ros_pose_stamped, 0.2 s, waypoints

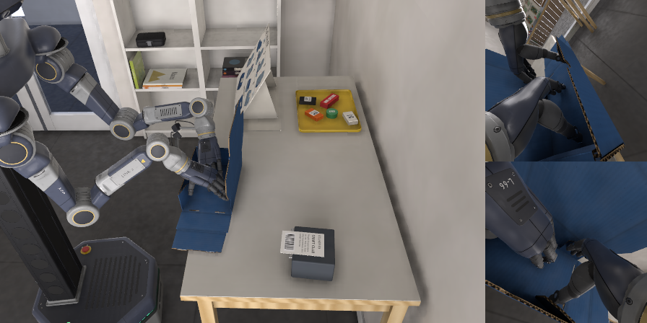R 542 -123 840, 7 -1 -100, 98 -17 7, 96, tips 17 -14 122, 22 105 124, 3 104 126, -13 106 122, -28 103 103. L 556 -19 814, 22 -5 -97, 15 99 -2, 96, tips 15 12 123, 21 -106 124, 4 -106 125, -13 -107 122, -28 -104 102. Base. Camera 600 -1073 1768, 4 76 -65, 99 -10 -5
right_pose: {position: {x: 0.5424, y: -0.1235, z: 0.8403}, orientation: {x: 0.765, y: 0.643, z: 0.024, w: 0.027}}
right_gripper: {position: 0.0960}
right_thumb: {thumb_x: 0.0173, thumb_y: -0.0144, thumb_z: 0.1217}
right_index: {index_x: 0.0215, index_y: 0.1055, index_z: 0.1242}
right_middle: {middle_x: 0.0035, middle_y: 0.1039, middle_z: 0.1257}
right_ring: {ring_x: -0.0127, ring_y: 0.1064, ring_z: 0.1216}
right_little: {little_x: -0.0278, little_y: 0.1030, little_z: 0.1030}
left_pose: {position: {x: 0.5555, y: -0.0191, z: 0.8138}, orientation: {x: 0.074, y: 0.991, z: -0.017, w: 0.112}}
left_gripper: {position: 0.0960}
left_thumb: {thumb_x: 0.0150, thumb_y: 0.0121, thumb_z: 0.1231}
left_index: {index_x: 0.0210, index_y: -0.1059, index_z: 0.1240}
left_middle: {middle_x: 0.0039, middle_y: -0.1056, middle_z: 0.1249}
left_ring: {ring_x: -0.0129, ring_y: -0.1072, ring_z: 0.1220}
left_little: {little_x: -0.0283, little_y: -0.1043, little_z: 0.1023}
base: {forward: 0.0000, left: 0.0000, turn_left: 0.000}

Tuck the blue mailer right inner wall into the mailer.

right_pose: {position: {x: 0.5455, y: -0.1231, z: 0.8396}, orientation: {x: 0.763, y: 0.645, z: 0.024, w: 0.026}}
right_thumb: {thumb_x: 0.0183, thumb_y: -0.0104, thumb_z: 0.1227}
right_index: {index_x: 0.0215, index_y: 0.1059, index_z: 0.1243}
right_middle: {middle_x: 0.0045, middle_y: 0.1089, middle_z: 0.1247}
right_ring: {ring_x: -0.0127, ring_y: 0.1066, ring_z: 0.1215}
right_little: {little_x: -0.0280, little_y: 0.1048, little_z: 0.1025}
left_pose: {position: {x: 0.5541, y: -0.0180, z: 0.8010}, orientation: {x: 0.075, y: 0.992, z: -0.014, w: 0.104}}
left_thumb: {thumb_x: 0.0173, thumb_y: 0.0068, thumb_z: 0.1248}
left_index: {index_x: 0.0210, index_y: -0.1089, index_z: 0.1221}
left_middle: {middle_x: 0.0049, middle_y: -0.1086, middle_z: 0.1251}
left_ring: {ring_x: -0.0128, ring_y: -0.1073, ring_z: 0.1220}
left_little: {little_x: -0.0285, little_y: -0.1043, little_z: 0.1025}
